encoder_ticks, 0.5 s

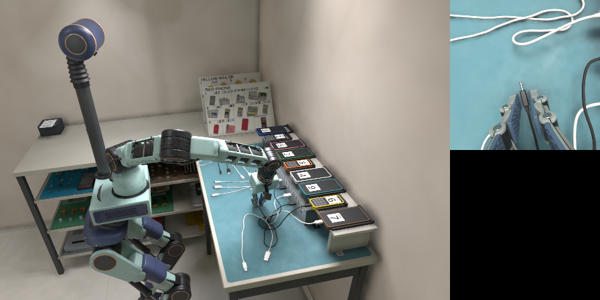R joints 59 62 60 88 -36 63 -91, 535 -120 24, -3 34 -94, 100 10 0, 17. Torso joints 292. Base. Camera 191 -1113 871, 18 85 -49, 97 -23 -4
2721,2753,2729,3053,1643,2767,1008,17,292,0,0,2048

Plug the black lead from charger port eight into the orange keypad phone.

2721,2753,2729,3053,1644,2768,1008,0,292,0,0,2048
